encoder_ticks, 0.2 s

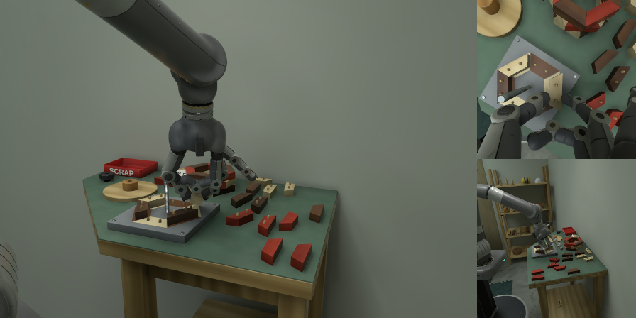R joints 22 0 26 117 -4 62 23, 514 86 70, 17 19 -97, 75 -66 0, 19, tips 0 -24 175, 30 126 155, 0 18 178, -30 -25 119. Torso joints 588. Camera -18 -446 336, 76 60 -25, 62 -78 1
2293,2051,2346,3377,2004,2753,2305,19,0,-24,175,30,126,155,0,18,178,-30,-25,119,588

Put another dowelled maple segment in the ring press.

2289,2055,2347,3390,2009,2728,2323,3,0,-14,171,30,127,156,0,4,173,-30,-25,119,588
